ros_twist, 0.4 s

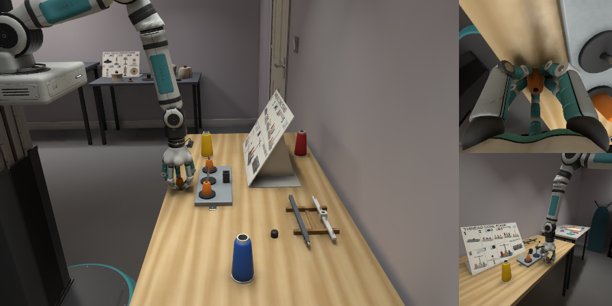R 500 28 20, 0 0 -100, 21 -98 0, 33, tips 0 -24 147, 23 -7 147, 15 20 146, -15 21 146, -22 -7 147. Base. Camera 655 -1058 589, 2 92 -39, 100 -3 -2

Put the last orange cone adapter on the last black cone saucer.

twist: {linear: {x: 0.000, y: 0.000, z: 0.000}, angular: {x: 0.00, y: 0.00, z: 0.00}}
gripper: {position: 0.015}
thumb: {thumb_x: 0.000, thumb_y: 0.009, thumb_z: -0.006}
index: {index_x: -0.012, index_y: 0.005, index_z: -0.008}
middle: {middle_x: -0.006, middle_y: -0.008, middle_z: -0.006}
ring: {ring_x: 0.007, ring_y: -0.011, ring_z: -0.006}
little: {little_x: 0.014, little_y: 0.004, little_z: -0.008}
cmd_vel: {linear: {x: 0.000, y: 0.000}, angular: {z: 0.000}}
